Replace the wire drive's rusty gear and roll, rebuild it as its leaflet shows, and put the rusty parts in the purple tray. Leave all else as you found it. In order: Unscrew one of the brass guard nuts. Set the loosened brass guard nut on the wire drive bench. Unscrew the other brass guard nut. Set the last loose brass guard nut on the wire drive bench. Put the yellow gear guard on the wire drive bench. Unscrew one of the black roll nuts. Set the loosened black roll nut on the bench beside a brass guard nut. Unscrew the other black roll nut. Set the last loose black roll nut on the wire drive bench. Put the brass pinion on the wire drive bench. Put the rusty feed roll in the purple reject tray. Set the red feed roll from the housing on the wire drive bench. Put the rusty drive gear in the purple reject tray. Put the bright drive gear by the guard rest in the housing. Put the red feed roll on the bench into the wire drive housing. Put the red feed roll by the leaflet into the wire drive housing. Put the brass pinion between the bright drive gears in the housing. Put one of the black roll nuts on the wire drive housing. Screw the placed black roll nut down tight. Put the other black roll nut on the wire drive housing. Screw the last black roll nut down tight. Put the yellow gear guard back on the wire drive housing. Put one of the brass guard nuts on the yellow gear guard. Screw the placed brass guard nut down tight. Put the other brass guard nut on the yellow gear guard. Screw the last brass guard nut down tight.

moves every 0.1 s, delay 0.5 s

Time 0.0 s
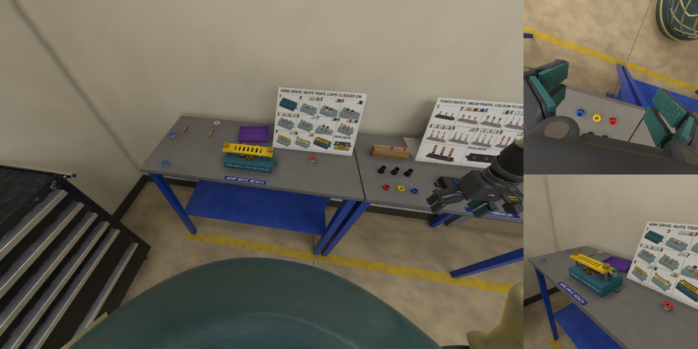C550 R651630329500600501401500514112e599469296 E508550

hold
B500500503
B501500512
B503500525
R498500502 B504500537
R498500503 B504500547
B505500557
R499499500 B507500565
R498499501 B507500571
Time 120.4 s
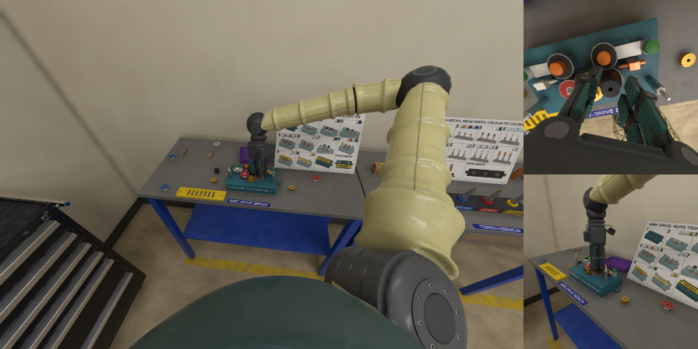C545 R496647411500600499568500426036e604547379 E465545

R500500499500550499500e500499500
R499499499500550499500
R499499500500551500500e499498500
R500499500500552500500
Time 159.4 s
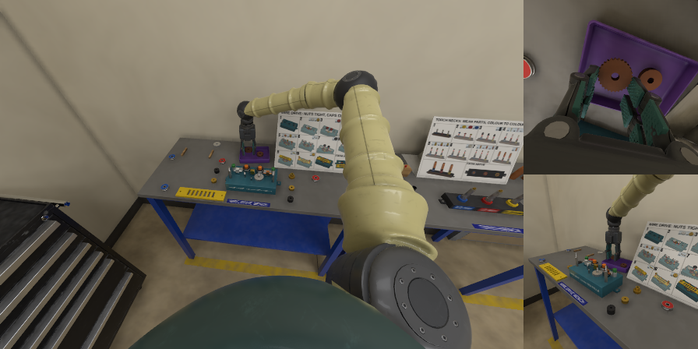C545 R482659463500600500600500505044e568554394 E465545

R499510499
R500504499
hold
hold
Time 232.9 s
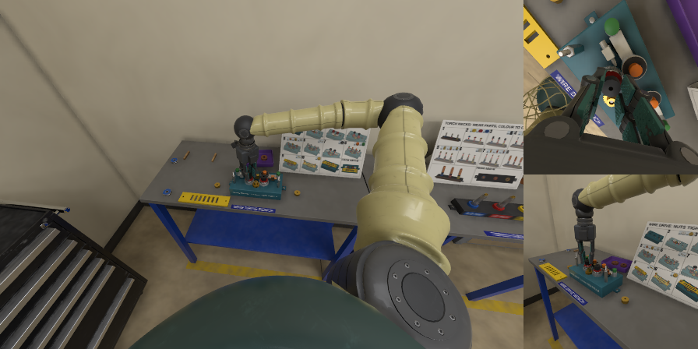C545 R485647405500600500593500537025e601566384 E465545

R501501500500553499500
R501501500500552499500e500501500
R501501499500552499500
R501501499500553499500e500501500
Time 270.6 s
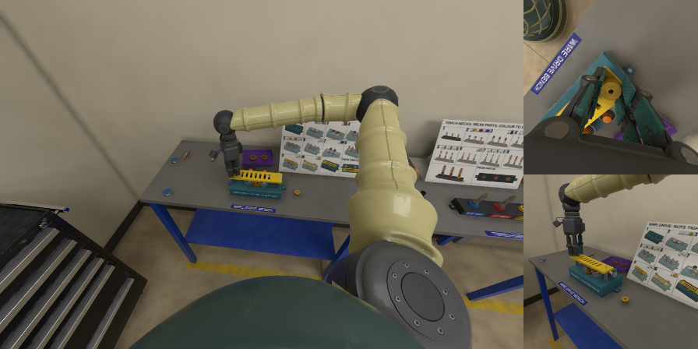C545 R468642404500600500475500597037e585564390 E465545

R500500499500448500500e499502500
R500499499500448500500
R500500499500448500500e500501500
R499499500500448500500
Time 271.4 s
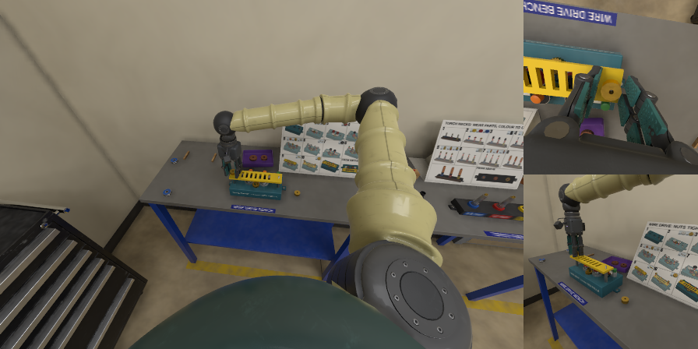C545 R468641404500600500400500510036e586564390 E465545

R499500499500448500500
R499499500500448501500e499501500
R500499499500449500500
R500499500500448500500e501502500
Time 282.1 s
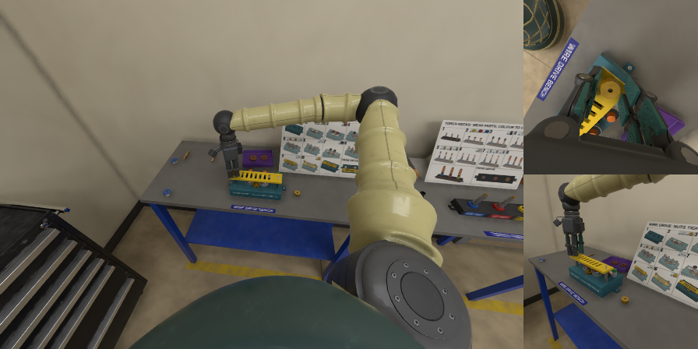C545 R468641404500600500463500593036e585563390 E465545

R499500499500451500500
R499500499500450500500e501501500
R499499500500450500500
R500499500500451500500e501502500
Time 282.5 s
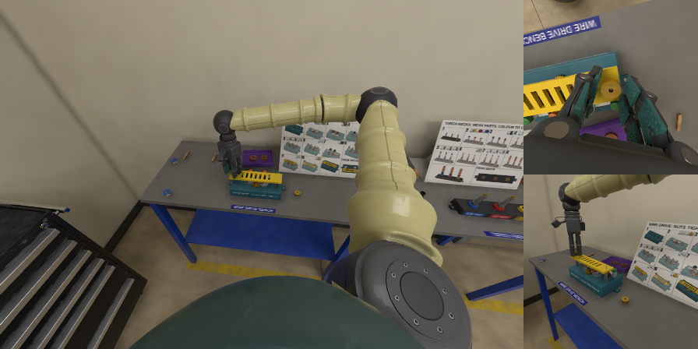C545 R468641404500600500410500543036e585564390 E465545

R500499499500451500500
R500500499500451500500e501502500
R499500499500450500500
R499500500499450500500e501500500
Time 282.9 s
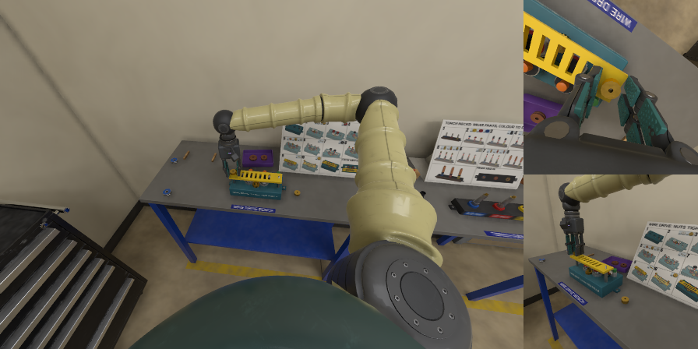C545 R468640404500600500405500470036e585563390 E465545

R499499500499450500500
R500500499500450501500e500503500
R500500499500451501500
R500500499500451500500e501502500
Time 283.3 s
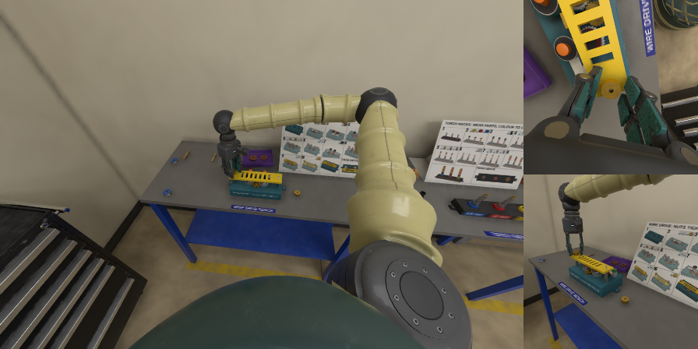C545 R468641404500600500450500413036e585564390 E465545

R499499500500450500500
R499499500500450500500e501501500
R500499500500451501500
R500500499500450501500e500502500
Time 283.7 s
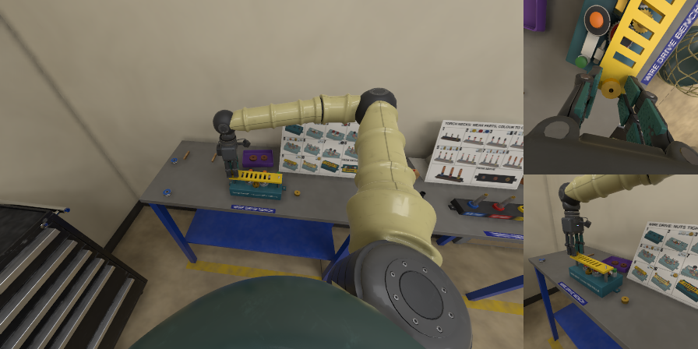C545 R468642404500600500523500403036e586565390 E465545

R500500499500451500500
R500500500500451500500e499500500
R499500500500450500500
R500499499500451501500e502502499
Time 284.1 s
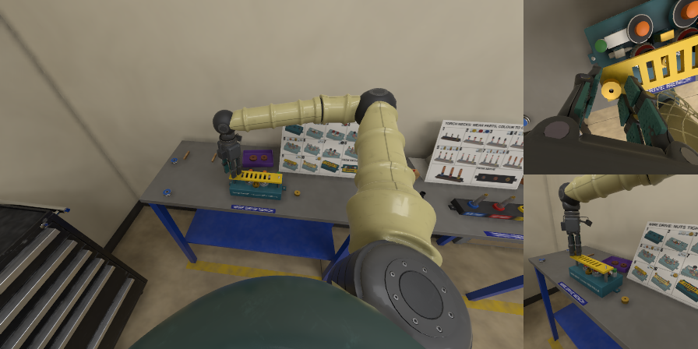C545 R468641404500600500583500445036e586565390 E465545

R500499499500451501500
R500500499500451500500e501501500
R499499500500458500482
R499500500500476500500
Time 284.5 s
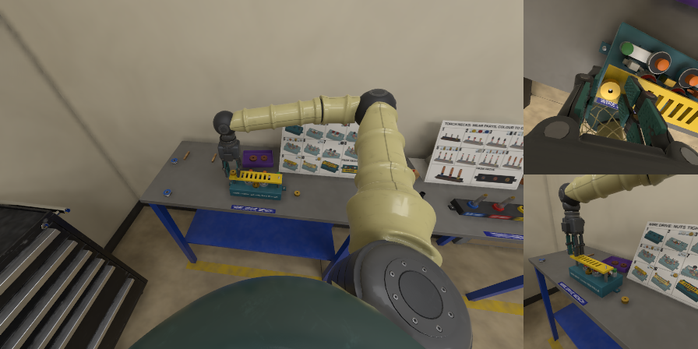C545 R468641404500600500599500517036e585565391 E465545

R500500500500501500500e501503500
R500499500500528500500e501503500
R500499500500545500500
R500499500500550500500e499500500
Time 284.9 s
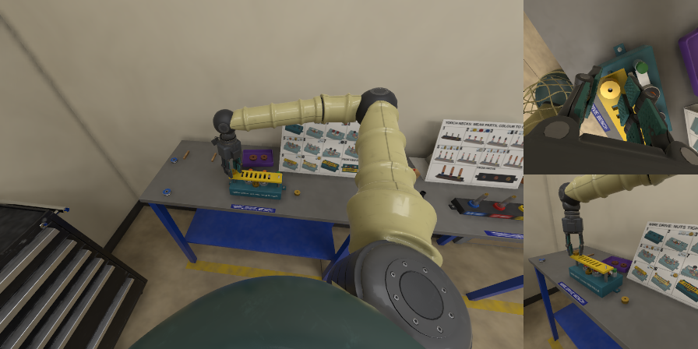C545 R468640404500600500565500576034e586565390 E465545

R500499500500551499500
R500499500500550499500e500498500
R500499500500551499500
R500499500500551499500e500500500
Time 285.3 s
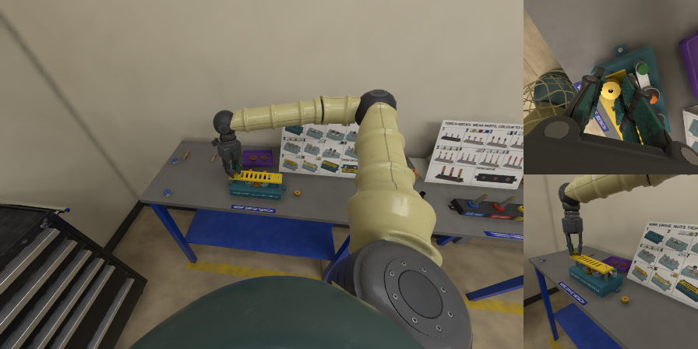C545 R468641404500600500584500554025e586565390 E465545

R500499500500551499500
R500499500500550499500e498502501
R500499500500550499500
R500499500500550499500e499498500
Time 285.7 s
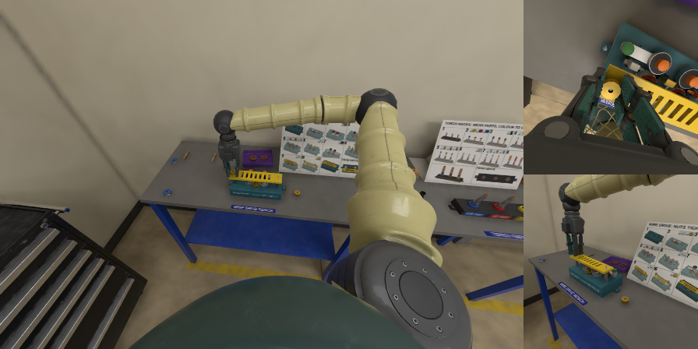C545 R468640404500600500598500480024e586564390 E465545

R500499500500551499500
R500499500500551499500e499500500
R500499500499550499500
R500499500499550499500e497499501
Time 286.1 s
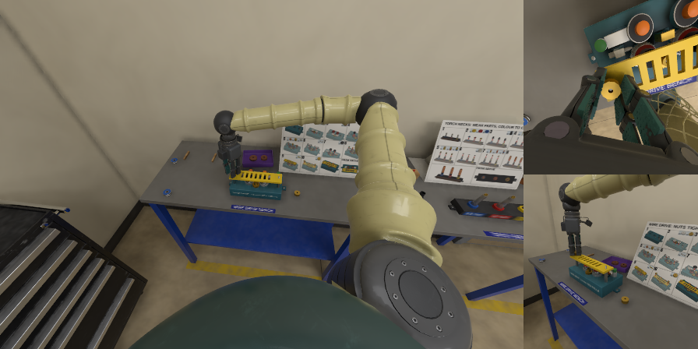C545 R468642404499600500557500418024e586566390 E465545

R500499500500550499500
R500499500500551499500e498501501
R500499500500551499500
R500499500500550499500e500498500
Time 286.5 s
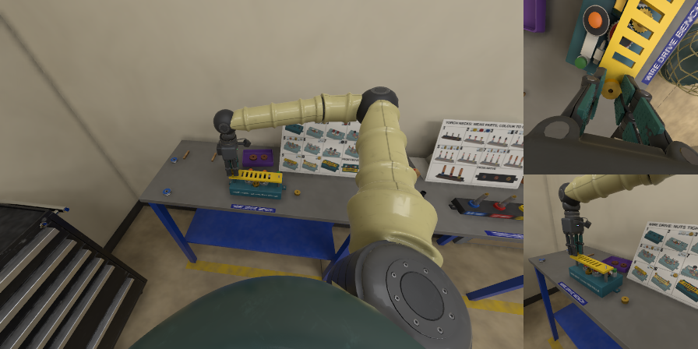C545 R468640404499600500485500401025e586563390 E465545

R500499500500550500500
R500499500500550499500e500499500
R500499500500550499500
R500499500500551499500e501500500
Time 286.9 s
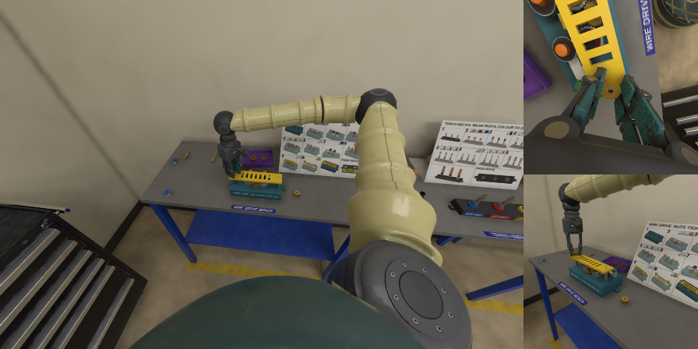C545 R468642403500600500420500440024e586565390 E465545

R500499500500551499500
R500499500500551499500e500499500
R500499500500550499500
R500499500500551499500e500499500
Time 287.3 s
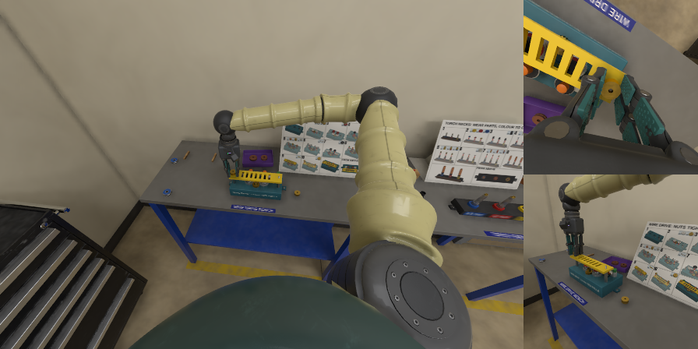C545 R468641403500600500401500510024e585564390 E465545

R500499500500550499500
R500499500500535500500e501502500
R500499500500515500500
hold
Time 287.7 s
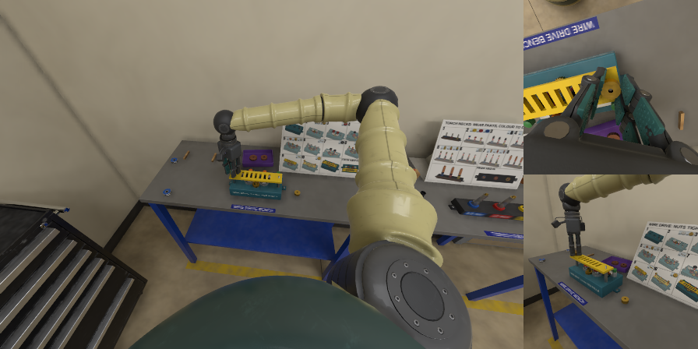C545 R468640404500600500435500576025e585563390 E465545

hold
R500499500500502500515
hold
hold
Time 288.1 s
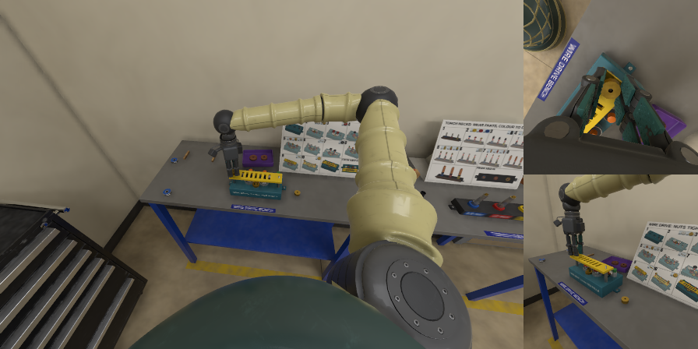C545 R468641404500600499477500597025e586564390 E465545

hold
R500499499
R500493499
R500485499501498499500
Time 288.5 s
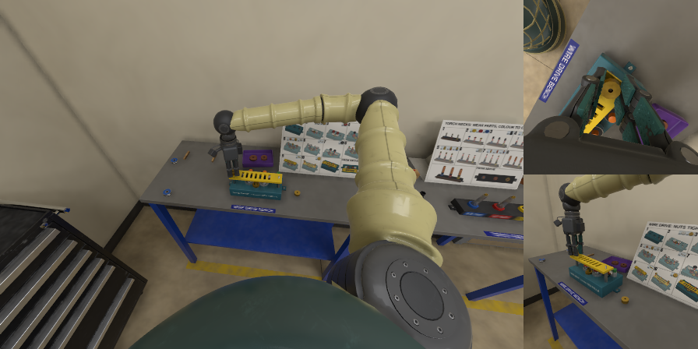C545 R468641404500600499478500597036e586564390 E465545

R508481499501489500500
R519481497500479500500
R533482496499469500500e534500486
R542482495499462500500e543503481
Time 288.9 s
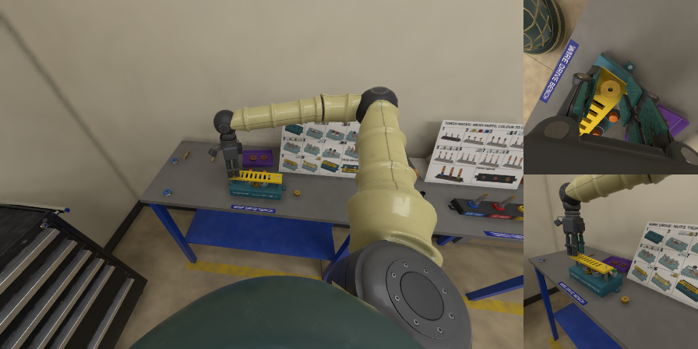C545 R468640404500600499479501598040e586563390 E465545

R548485494500458500500e547506477
R549488494500457500500e546508475
R550492494500457499500
R551496494500457499504
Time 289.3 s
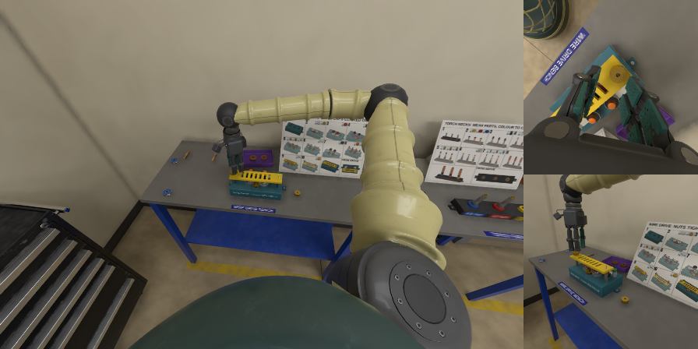C545 R476631403500600500452500587040e594561387 E465545

R551500494499457499500
R551504494499457499500
R550510495500457500500
R548516494500457500500
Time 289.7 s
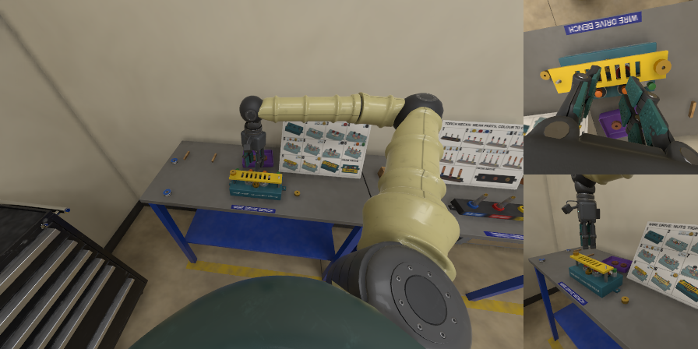C545 R497627400500600500409499542040e615565375 E465545

R544523494500457499500
R539530495500457499500
R531537496500457500500
R524542497500458500500
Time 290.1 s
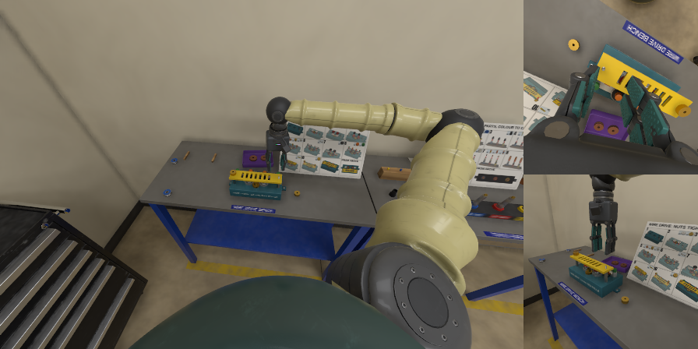C545 R520629398499600500403499478044e634570360 E465545

R515541498500463500500
R508536499500468500500
R503526499501476500500
R501518499501484500500
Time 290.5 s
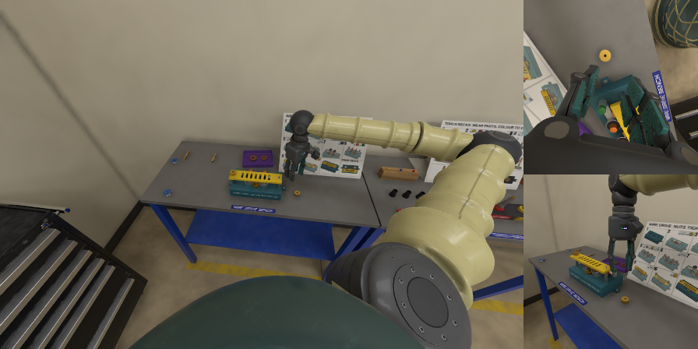C545 R537642396499600500436500423044e646576346 E465545

R500509499500492500500
hold
hold
hold
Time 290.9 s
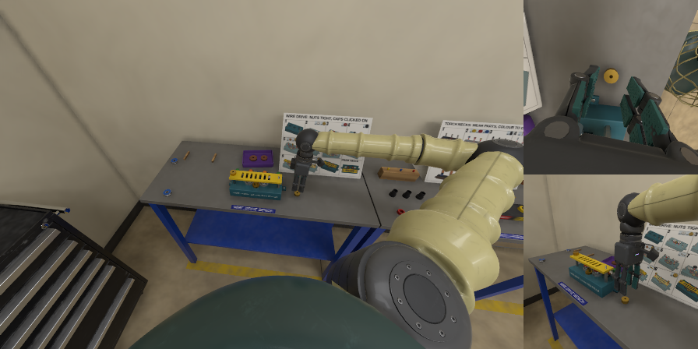C545 R542658395500600500479500402044e648578343 E465545

R499505499
R498511499
R498514500
R499514500
R500513499
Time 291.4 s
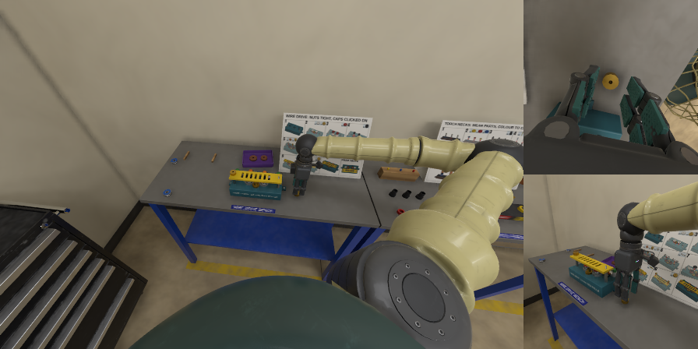C545 R542660395500600500486499401044e647578343 E465545

R500510499501500500474
hold
R499501500
hold
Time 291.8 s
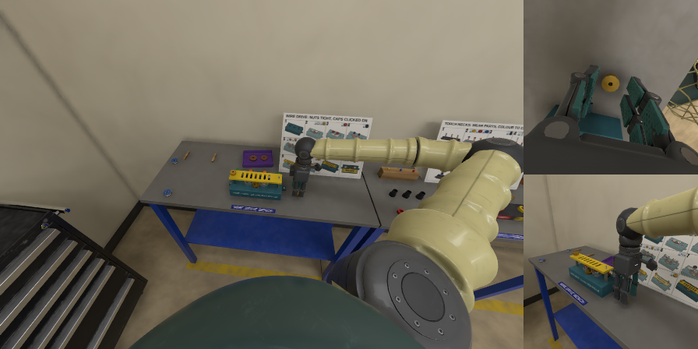C545 R541665395500600499486499401044e646578345 E465545

hold
hold
R500490499
R500480499500498500500
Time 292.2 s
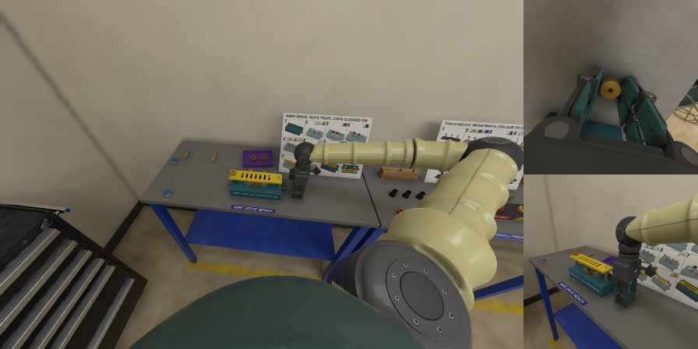C545 R541669395500600500486500401025e646578346 E465545

R499475500500490500504
R499474500499480500500
R499475500499467499500
R498476500500456500500
R496476499500451500500
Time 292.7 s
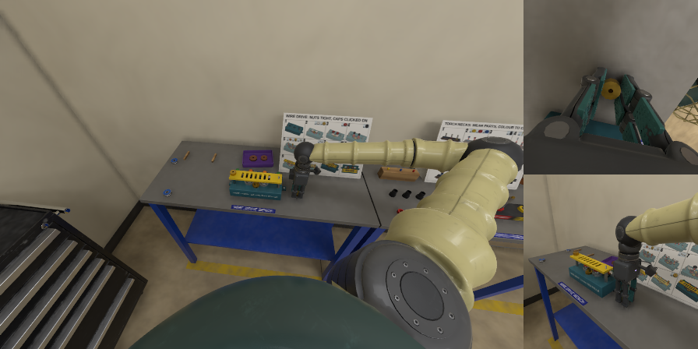C545 R541666395500600500487500401025e647578344 E465545

R495476499500451500500
R494476500500450500500
R492477500500450500500
R489478499500450500500
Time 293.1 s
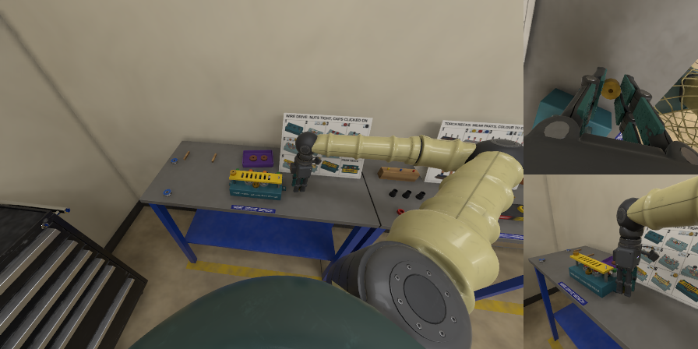C545 R541655395500600500525500403025e648578343 E465545

R486479500500450500500
R483481500500449500500
R481485499500450500500
R478490499499451500500
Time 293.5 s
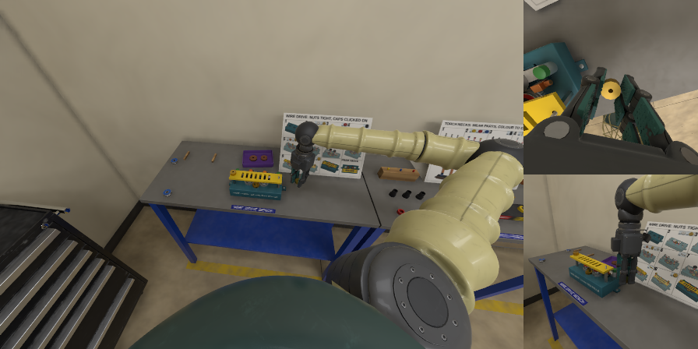C545 R539645395500600500584500446025e647577344 E465545

R478495500499453500500e485495519
R480498500500458500500e486497517
R483500499500466501500e489497513
R488501499500475501500e492497509
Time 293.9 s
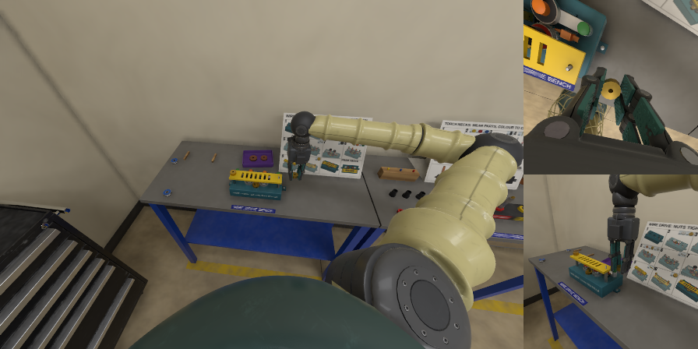C545 R533636395500600500598500519025e643575350 E465545

R492502499500484500500e495499506
R496501500500492500500
hold
hold
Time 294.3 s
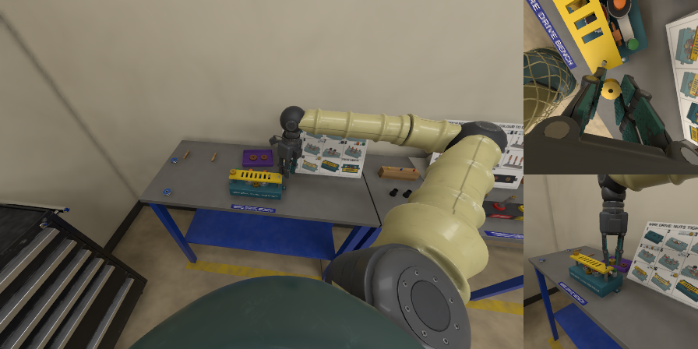C545 R524634395501600500565500576025e637571357 E465545

hold
R496501501
R493503502
R493504502
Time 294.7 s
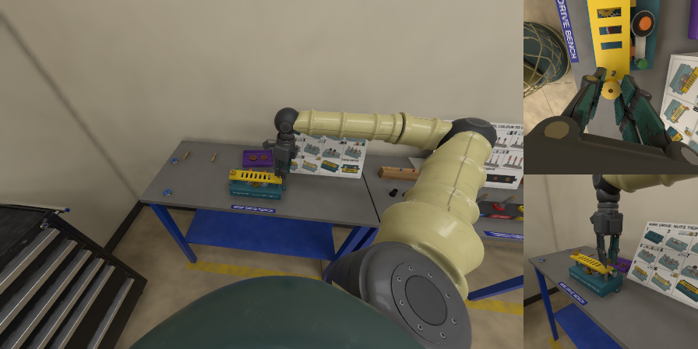C545 R521635395500600500548500588025e635572358 E465545

R495503502
R497505501
R498508500
R499509499
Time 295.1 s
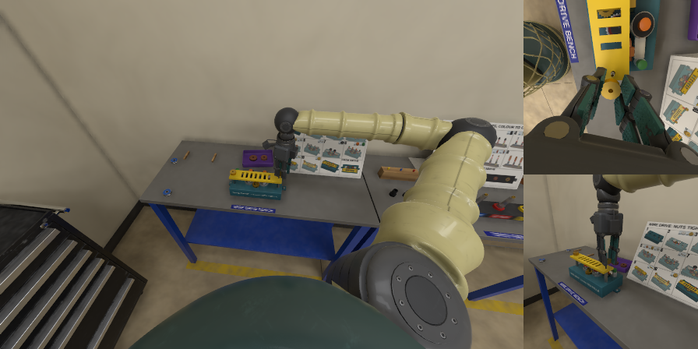C545 R520635396500600500548500588025e634571360 E465545

R500508499
R500505499
hold
hold
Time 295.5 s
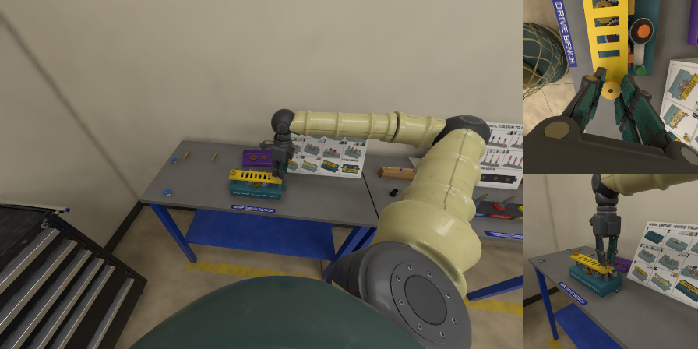C545 R519637397500600499548500588025e633571361 E465545

R500501499500521500500
R500501499500543500500
R500501499500552499500
R500501499500552499500
